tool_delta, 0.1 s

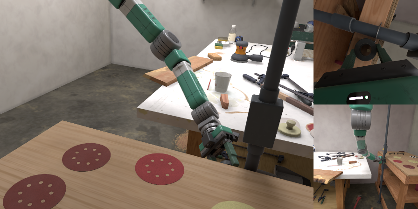R 221 470 603, 15 29 -95, 46 -87 -19, 60. Base. Camera 1325, 2 42 91, 100 -5 0

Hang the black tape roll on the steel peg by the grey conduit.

R500495506500500500491 B500500500
